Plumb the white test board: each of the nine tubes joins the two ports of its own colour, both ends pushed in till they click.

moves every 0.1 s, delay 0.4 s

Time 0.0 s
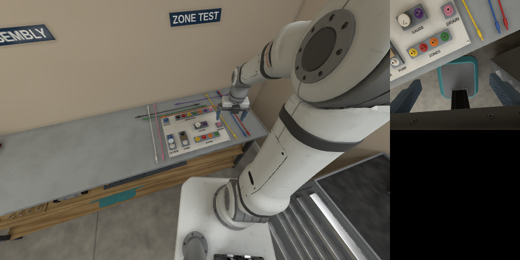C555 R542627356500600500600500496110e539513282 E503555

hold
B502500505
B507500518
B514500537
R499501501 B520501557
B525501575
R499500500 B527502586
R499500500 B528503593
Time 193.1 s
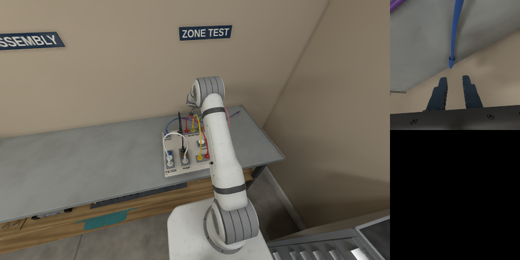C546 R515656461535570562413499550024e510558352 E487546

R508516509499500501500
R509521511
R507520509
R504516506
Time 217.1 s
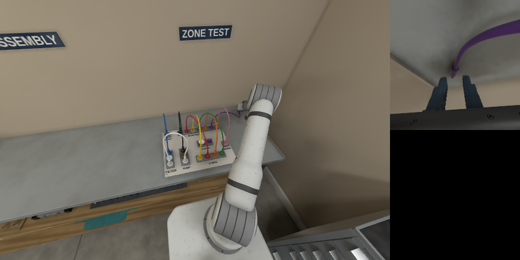C546 R589662461500577564400500500024e560565352 E487546

hold
hold
hold
hold
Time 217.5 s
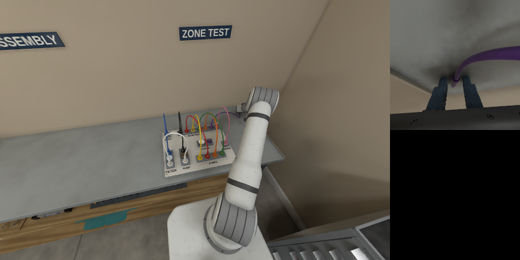C546 R589667463500577564400500500024e561568354 E487546

hold
hold
hold
R501501500500500500476
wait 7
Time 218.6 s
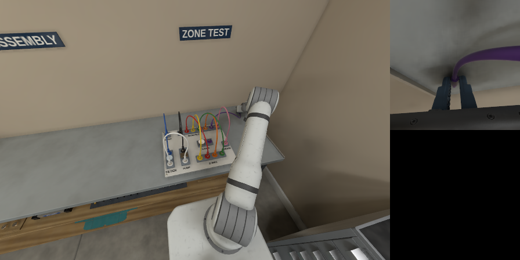C546 R590667463500577564400500500011e561568354 E487546

hold
hold
R498487499499498500500
R496472498499494500500
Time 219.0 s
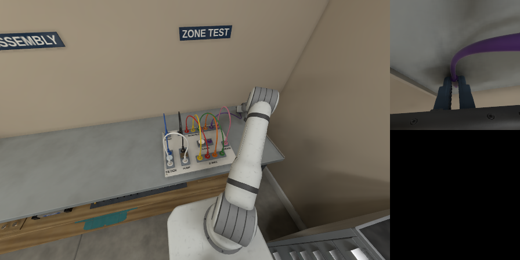C546 R590667463500577564400500500010e561568354 E487546

R492458494499487500500
R487454490498479499500
R483454488497473499500
R481457487496471499500
R480462487496470499500
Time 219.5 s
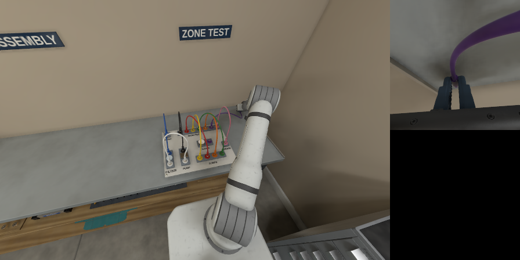C546 R589662462498577563400500496010e560565353 E487546

R479465486497469499500
R478468486497469498500
R478470486497469498500
R476472485497469498500
